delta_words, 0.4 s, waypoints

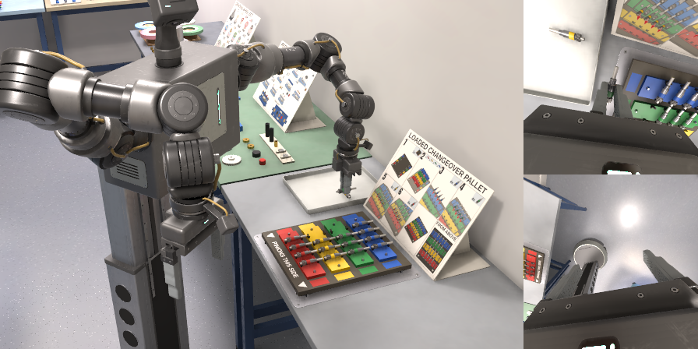R -117 645 820, 0 100 0, -52 0 -85, 110. L 257 1006 1695, 0 100 0, 35 0 -94, 13. Base. Camera 1107, -1 49 87, 100 1 0

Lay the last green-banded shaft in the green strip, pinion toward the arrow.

R down 1 L left 27 down 11 near 122 ccw 1 close 6 B500500500
